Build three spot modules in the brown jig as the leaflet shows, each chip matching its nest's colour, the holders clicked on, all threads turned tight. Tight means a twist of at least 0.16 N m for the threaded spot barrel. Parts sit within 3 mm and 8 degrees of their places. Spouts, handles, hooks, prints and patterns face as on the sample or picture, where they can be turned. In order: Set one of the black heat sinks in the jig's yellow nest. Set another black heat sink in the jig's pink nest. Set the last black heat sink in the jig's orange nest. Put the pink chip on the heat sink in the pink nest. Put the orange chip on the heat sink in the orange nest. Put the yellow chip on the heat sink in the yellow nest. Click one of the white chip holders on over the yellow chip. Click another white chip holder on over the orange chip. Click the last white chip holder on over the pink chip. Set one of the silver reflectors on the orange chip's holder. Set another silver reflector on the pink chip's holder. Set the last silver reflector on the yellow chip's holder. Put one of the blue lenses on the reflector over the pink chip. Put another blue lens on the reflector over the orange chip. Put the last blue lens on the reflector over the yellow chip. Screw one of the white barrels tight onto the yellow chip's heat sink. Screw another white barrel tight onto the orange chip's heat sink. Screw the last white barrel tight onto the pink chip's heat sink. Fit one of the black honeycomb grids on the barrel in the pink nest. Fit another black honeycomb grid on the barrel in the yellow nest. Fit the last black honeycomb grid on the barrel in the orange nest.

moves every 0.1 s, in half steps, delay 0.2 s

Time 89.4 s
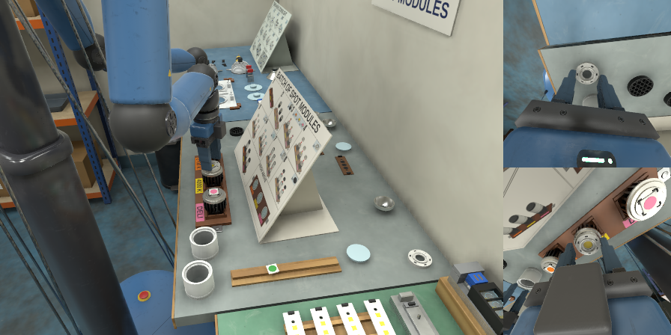C534 R463629456500600500466500406041e451558378 L448642540500600500599500485041e389561491

hold
R500502500
R500504500
R500504500500500500481
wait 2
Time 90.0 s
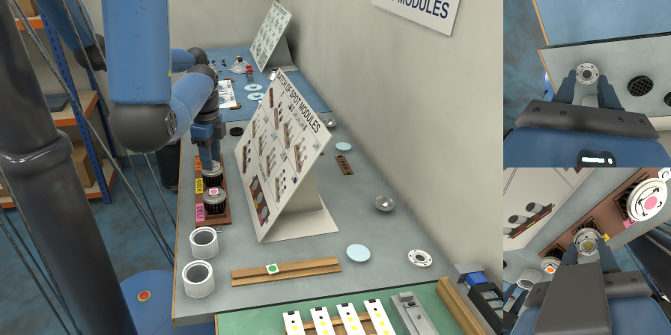C534 R463629456500600500466500406041e451558378 L448642540500600500599500485041e389561491

R499500499
hold
R500500500
R500504500
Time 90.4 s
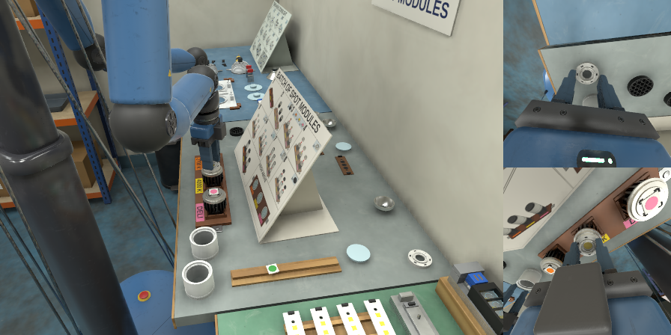C534 R463630456500600500466500406030e451558378 L448642540500600500599500485041e389561491

R500508500
R500514500
R500522500
R500528500
R500532500
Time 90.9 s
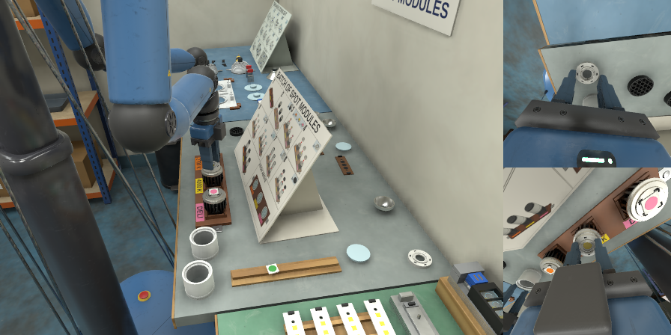C534 R463630456500600500466500406029e451558378 L448642540500600500599500485041e389561491

R500534500
hold
R500526500
R500510500
R500500500
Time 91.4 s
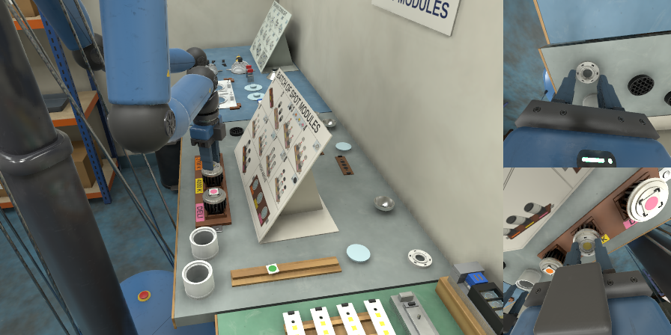C534 R463630455501600500466500406029e451558378 L447642540500600500599500485041e389561491

R500494500
R500492500
hold
hold
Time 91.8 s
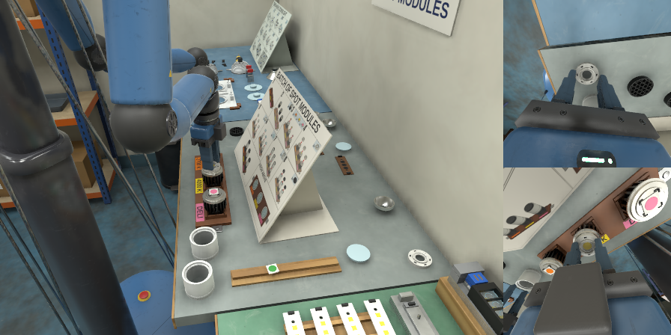C534 R463630456500600499466499406029e451558378 L448642541500600500599500485041e389561491

hold
hold
hold
R500504500 L500508500
